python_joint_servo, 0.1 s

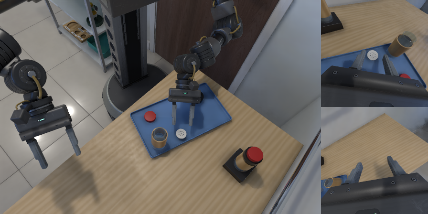R joints 36 84 -25 119 -61 -30 -59, 534 -543 221, 75 -13 -64, -17 -98 0, 72. L joints 48 1 -71 90 -18 -59 -115, 578 -158 59, 66 -49 -57, -59 -80 0, 50. Torso joints 707. Base. Camera 795 -454 776, -38 32 -87, 57 82 5
right.servo_j([0.623, 1.467, -0.435, 2.072, -1.057, -0.518, -1.037])
right.gripper.move(0.072)
left.servo_j([0.839, 0.020, -1.232, 1.565, -0.309, -1.036, -2.003])
left.gripper.move(0.050)
torso.move(0.707)
base.move(0.000, 0.000, 0.000)

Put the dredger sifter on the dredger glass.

right.servo_j([0.623, 1.466, -0.435, 2.071, -1.057, -0.517, -1.037])
left.servo_j([0.844, 0.013, -1.241, 1.540, -0.297, -1.019, -2.008])
